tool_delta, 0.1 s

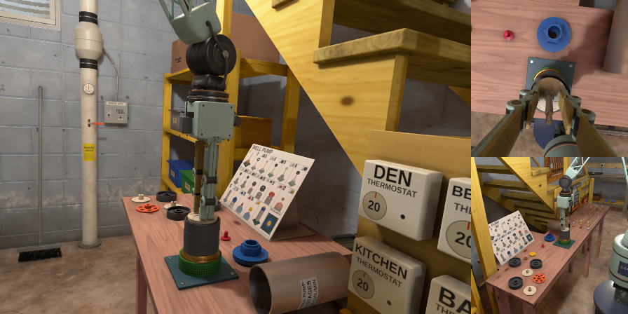R -61 224 680, 0 100 0, 40 0 -92, 39. Camera 386, 1 15 99, 100 -7 0

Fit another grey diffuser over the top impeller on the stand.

R506500490
